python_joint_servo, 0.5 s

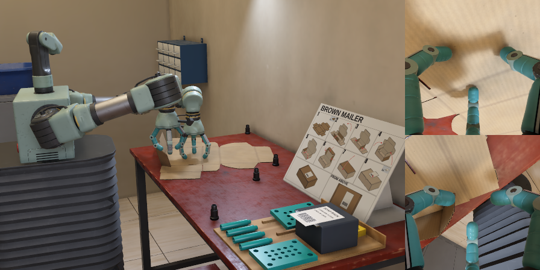R joints 109 21 -101 108 -104 97 33, 439 -47 96, 1 1 -100, -93 -37 -1, 52, tips 0 -34 135, 30 17 135, -30 17 135. L joints 81 21 -74 78 -145 125 88, 576 118 17, 1 0 -100, 22 98 0, 75, tips 0 50 147, 39 -16 145, -39 -21 146. Torso joints 181. Base. Camera 122 -1682 604, 25 93 -26, 96 -27 -3
right.servo_j([1.905, 0.369, -1.755, 1.881, -1.821, 1.697, 0.571])
right.gripper.move(0.052)
right.move_thumb(0.000, -0.034, 0.135)
right.move_index(0.030, 0.017, 0.135)
right.move_middle(-0.030, 0.017, 0.135)
left.servo_j([1.412, 0.375, -1.289, 1.364, -2.537, 2.180, 1.536])
left.gripper.move(0.075)
left.move_thumb(0.000, 0.050, 0.147)
left.move_index(0.039, -0.016, 0.145)
left.move_middle(-0.039, -0.021, 0.146)
torso.move(0.181)
base.move(0.000, 0.000, 0.000)

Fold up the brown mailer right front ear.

right.servo_j([1.909, 0.365, -1.758, 1.897, -1.811, 1.698, 0.504])
right.gripper.move(0.053)
right.move_thumb(0.000, -0.035, 0.136)
right.move_middle(-0.030, 0.017, 0.136)
left.servo_j([1.396, 0.372, -1.288, 1.368, -2.542, 2.170, 1.547])
left.gripper.move(0.079)
left.move_thumb(0.000, 0.047, 0.147)
left.move_index(0.041, -0.024, 0.147)
left.move_middle(-0.040, -0.023, 0.146)
